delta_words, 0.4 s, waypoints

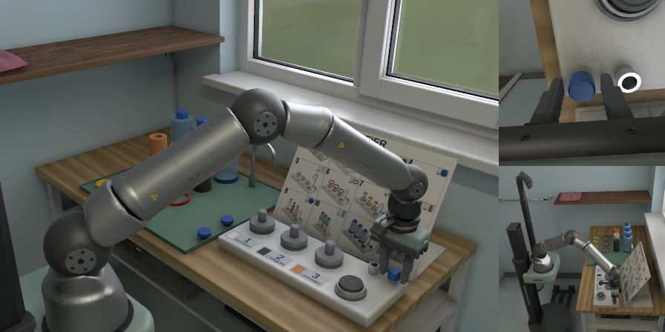R 332 710 987, 1 100 1, -73 0 68, 40. Base. Camera 765, 1 42 91, 100 -2 0

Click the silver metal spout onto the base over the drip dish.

R up 94 B500500500
